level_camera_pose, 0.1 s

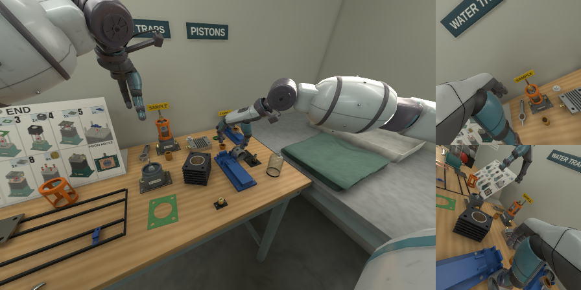R 59 321 514, -11 99 12, -92 -15 37, 70, tips 21 13 154, 30 103 155, 6 103 155. L -268 167 475, 0 100 0, 57 0 -82, 119, tips 22 14 152, 30 -130 154, 6 -130 154. Base. Camera 417, 0 55 84, 100 0 0
R515580379489599512408485537070t500500500i500500500m500500500 L433542369500600500557500418119t500500500i500500500m500500500 B500500500

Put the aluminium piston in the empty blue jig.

R516580379494599513414488550070
